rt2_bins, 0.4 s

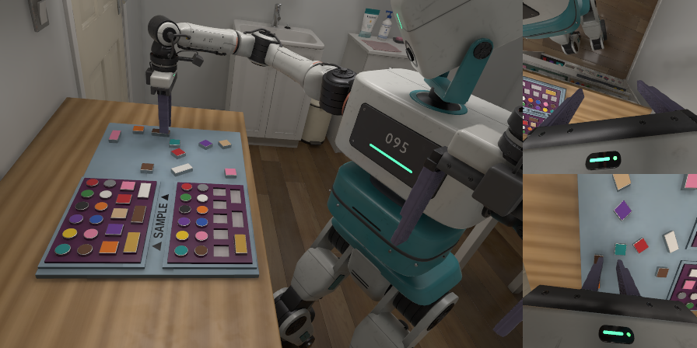R 366 -558 61, 0 1 -100, 52 86 1, 32. L 320 220 264, 0 0 -100, 0 100 0, 128. Base. Camera 690 287 562, -53 -62 -58, -82 55 15

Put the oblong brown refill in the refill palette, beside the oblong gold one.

0 127 104 121 128 129 125 191 128 128 128 128 128 128 0 128 128 128
